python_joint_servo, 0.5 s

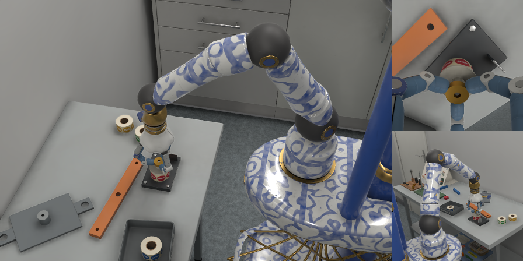R joints -40 25 -30 111 17 49 167, 468 111 59, 0 1 -100, -97 -23 0, 23, tips 0 -20 132, 17 10 132, -17 9 132. Torso joints 497. Base. Camera 159 975 1152, 16 -67 -73, -98 -21 -1
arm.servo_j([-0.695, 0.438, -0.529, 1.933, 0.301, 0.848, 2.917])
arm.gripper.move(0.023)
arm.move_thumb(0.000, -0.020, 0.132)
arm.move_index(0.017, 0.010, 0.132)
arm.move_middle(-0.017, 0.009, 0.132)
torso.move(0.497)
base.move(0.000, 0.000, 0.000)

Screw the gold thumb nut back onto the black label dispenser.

arm.servo_j([-0.570, 0.409, -0.371, 1.935, 0.205, 0.831, 2.277])
arm.gripper.move(0.031)
arm.move_thumb(0.000, -0.024, 0.132)
arm.move_index(0.021, 0.012, 0.132)
arm.move_middle(-0.021, 0.012, 0.132)
